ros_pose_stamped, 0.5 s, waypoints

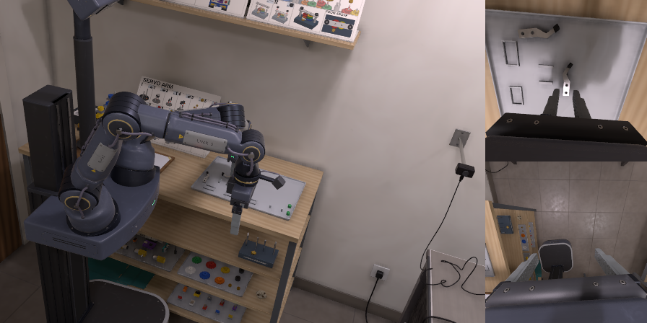R 528 -189 359, 0 0 -100, 0 -100 0, 110. L 376 499 46, -1 0 -100, 13 99 -1, 25. Base. Camera 665 -1159 1136, -13 84 -52, 97 23 13
right_pose: {position: {x: 0.5285, y: -0.1892, z: 0.3592}, orientation: {x: 1.000, y: -0.001, z: 0.000, w: 0.001}}
right_gripper: {position: 0.1100}
left_pose: {position: {x: 0.3761, y: 0.4988, z: 0.0461}, orientation: {x: -0.066, y: -0.998, z: 0.002, w: 0.005}}
left_gripper: {position: 0.0254}
base: {forward: 0.0000, left: 0.0000, turn_left: 0.000}

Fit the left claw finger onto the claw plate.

right_pose: {position: {x: 0.5283, y: -0.1891, z: 0.3592}, orientation: {x: 1.000, y: -0.001, z: 0.000, w: 0.001}}
left_pose: {position: {x: 0.3766, y: 0.4984, z: 0.0196}, orientation: {x: -0.062, y: -0.998, z: 0.002, w: 0.000}}
